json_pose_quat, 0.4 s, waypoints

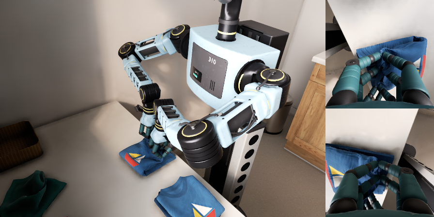R 279 -116 53, -1 3 -100, -93 -36 0, 0, tips 19 -10 129, 19 5 128, -19 7 128, -19 -8 129. L 284 -11 52, 1 -3 -100, 100 -5 1, 0, tips 19 11 129, 19 -5 127, -19 -8 129, -19 8 129. Base. Camera 629 626 759, -40 -73 -56, -89 46 3
{"right": {"position": [0.279, -0.116, 0.053], "rotation": [0.012, -0.824, 0.566, 0.013], "gripper": 0.000, "thumb": [0.019, -0.010, 0.129], "index": [0.019, 0.005, 0.128], "middle": [-0.019, 0.007, 0.128], "ring": [-0.019, -0.008, 0.129]}, "left": {"position": [0.284, -0.011, 0.052], "rotation": [0.014, 0.724, 0.690, -0.006], "gripper": 0.000, "thumb": [0.019, 0.011, 0.129], "index": [0.019, -0.005, 0.127], "middle": [-0.019, -0.008, 0.129], "ring": [-0.019, 0.008, 0.129]}, "base": [0.000, 0.000, 0.000]}

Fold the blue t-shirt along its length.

{"right": {"position": [0.279, -0.116, 0.052], "gripper": 0.001, "thumb": [0.018, 0.007, 0.120], "index": [0.019, -0.019, 0.112], "middle": [-0.019, -0.019, 0.112], "ring": [-0.019, 0.018, 0.112]}, "left": {"position": [0.284, -0.011, 0.050], "rotation": [0.014, 0.726, 0.687, -0.006], "thumb": [0.019, -0.007, 0.120], "index": [0.019, 0.019, 0.112], "middle": [-0.019, 0.019, 0.112], "ring": [-0.019, -0.019, 0.112]}, "base": [0.000, 0.000, -0.001]}
